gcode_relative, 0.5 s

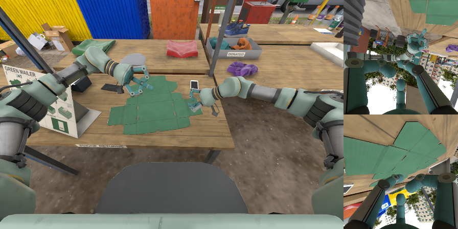R 584 -100 891, 24 68 -70, -24 74 63, 9, tips 0 0 147, 16 10 108, -17 9 108. L 529 91 1049, -24 -89 -39, 75 8 -65, 10, tips 0 0 147, 17 -10 108, -16 -9 109. Base. Head 0 50. Camera 105 -1 1381, 64 0 -77, 0 -100 0

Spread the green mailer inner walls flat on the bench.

T1 G91 G1 X119.8 Y-9.0 Z-24.5 A-18.3 B-11.2 C1.1 S9.3
T2 G91 G1 X72.7 Y121.6 Z-83.2 A27.9 B-11.4 C37.8 S9.6
